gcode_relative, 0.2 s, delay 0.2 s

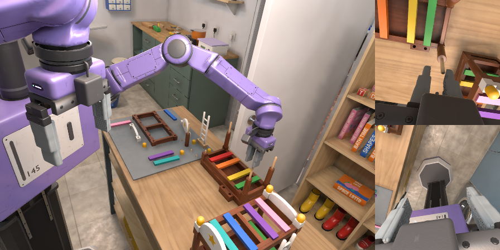R 348 -91 544, 0 0 -100, 0 -100 0, 94. L 593 414 233, 0 0 -100, 84 -55 0, 24. Base. Camera 624 -317 793, -32 78 -54, 90 43 10

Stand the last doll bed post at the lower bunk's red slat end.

T2 G91 G1 X-12.8 Y7.3 Z-1.1
